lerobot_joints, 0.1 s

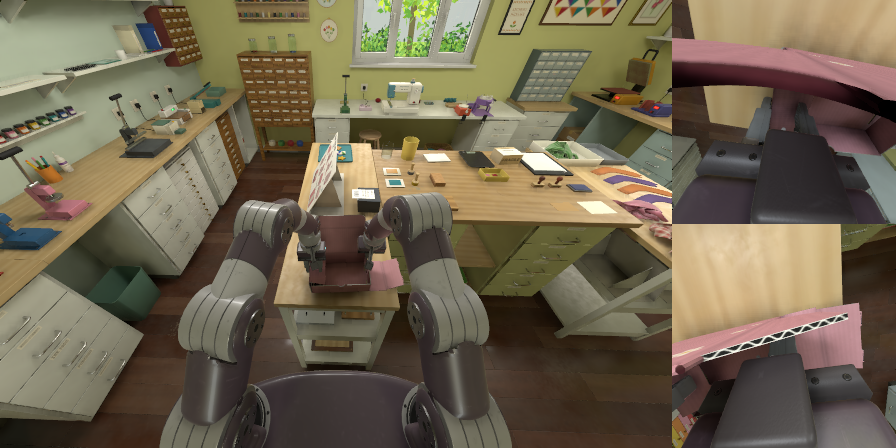R joints -9 47 3 96 -11 16 21, 567 -124 76, 31 -1 -95, -3 -100 0, 0. L joints -13 41 20 79 2 40 13, 510 82 69, 0 -2 -100, 2 -100 2, 36. Torso joints 770. Base. Camera 24 0 769, 72 0 -70, 0 -100 0
{"right_j1.pos": -8.6, "right_j2.pos": 47.5, "right_j3.pos": 2.9, "right_j4.pos": 95.8, "right_j5.pos": -11.3, "right_j6.pos": 16.2, "right_j7.pos": 20.6, "right_grip.pos": 0, "left_j1.pos": -12.9, "left_j2.pos": 41.4, "left_j3.pos": 19.7, "left_j4.pos": 79.0, "left_j5.pos": 1.5, "left_j6.pos": 39.9, "left_j7.pos": 13.2, "left_grip.pos": 38, "t1.pos": 770.4, "forward.pos": 0.0, "left.pos": 0.0, "turn_left.pos": 0.0}

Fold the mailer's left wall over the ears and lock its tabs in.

{"right_j1.pos": -8.6, "right_j2.pos": 48.1, "right_j3.pos": 3.0, "right_j4.pos": 95.3, "right_j5.pos": -11.7, "right_j6.pos": 16.1, "right_j7.pos": 20.9, "right_grip.pos": 0, "left_j1.pos": -14.0, "left_j2.pos": 42.2, "left_j3.pos": 19.4, "left_j4.pos": 78.1, "left_j5.pos": 0.0, "left_j6.pos": 40.6, "left_j7.pos": 15.3, "left_grip.pos": 37, "t1.pos": 770.1, "forward.pos": 0.0, "left.pos": -0.1, "turn_left.pos": 0.0}
